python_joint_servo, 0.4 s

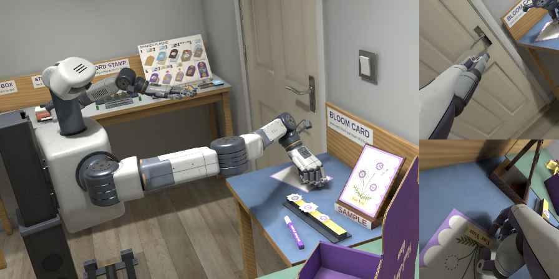R joints 90 16 -99 48 61 -98 112, 715 -251 2, 0 -1 -100, 16 -99 1, 15, tips 17 25 107, 18 66 108, 7 44 72, -10 41 61, -22 40 56. L joints 139 90 -116 128 89 -53 18, 477 301 194, 31 -14 -94, -85 40 -34, 29, tips 55 -104 74, 27 -143 97, 4 -153 102, -17 -145 97, -40 -123 85. Torso joints 551. Base. Camera -103 -1329 757, 37 85 -38, 88 -45 -13
right.servo_j([1.576, 0.279, -1.731, 0.845, 1.073, -1.712, 1.957])
right.gripper.move(0.015)
right.move_thumb(0.017, 0.025, 0.107)
right.move_index(0.018, 0.066, 0.108)
right.move_middle(0.007, 0.044, 0.072)
right.move_ring(-0.010, 0.041, 0.061)
right.move_little(-0.022, 0.040, 0.056)
left.servo_j([2.420, 1.567, -2.026, 2.225, 1.550, -0.919, 0.308])
left.gripper.move(0.029)
left.move_thumb(0.055, -0.104, 0.074)
left.move_index(0.027, -0.143, 0.097)
left.move_middle(0.004, -0.153, 0.102)
left.move_ring(-0.017, -0.145, 0.097)
left.move_little(-0.040, -0.123, 0.085)
torso.move(0.551)
base.move(0.000, 0.000, 0.000)

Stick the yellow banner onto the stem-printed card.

right.servo_j([1.569, 0.220, -1.657, 0.698, 1.136, -1.670, 1.866])
right.gripper.move(0.012)
right.move_thumb(0.017, 0.028, 0.107)
right.move_index(0.018, 0.065, 0.108)
right.move_middle(0.007, 0.044, 0.073)
right.move_ring(-0.010, 0.041, 0.064)
right.move_little(-0.022, 0.040, 0.058)
left.servo_j([2.420, 1.566, -2.025, 2.227, 1.549, -0.919, 0.311])
left.move_thumb(0.055, -0.105, 0.074)
left.move_middle(0.004, -0.154, 0.102)
left.move_ring(-0.018, -0.144, 0.097)
